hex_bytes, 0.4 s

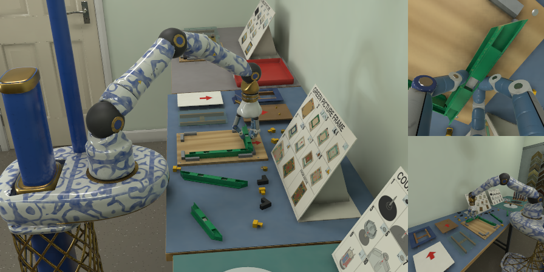R 133 859 1692, -3 100 2, 100 3 7, 11, tips 0 -20 145, 5 9 141, -6 8 141. Base. Camera 901, -2 45 89, 100 4 0

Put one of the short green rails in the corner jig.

7FC7E3899800800800F3C800800800800800800800800800800800800
